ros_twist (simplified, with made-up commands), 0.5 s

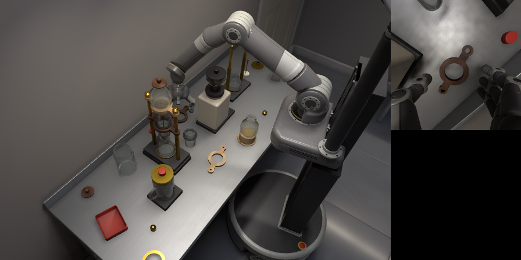R 671 -17 848, 1 1 -100, 92 40 2, 110, tips 0 -68 176, 30 66 178, 0 66 178, -30 66 178. Base. Camera 123 1011 2064, 26 -59 -77, -91 -41 1

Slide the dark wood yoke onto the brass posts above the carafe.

twist: {linear: {x: -0.001, y: -0.004, z: -0.026}, angular: {x: 0.00, y: 0.00, z: -0.02}}
gripper: {position: 0.092}
thumb: {thumb_x: 0.000, thumb_y: 0.026, thumb_z: 0.000}
index: {index_x: 0.000, index_y: -0.021, index_z: 0.000}
middle: {middle_x: 0.000, middle_y: -0.021, middle_z: 0.000}
ring: {ring_x: 0.000, ring_y: -0.021, ring_z: 0.001}
cmd_vel: {linear: {x: 0.000, y: 0.000}, angular: {z: 0.000}}
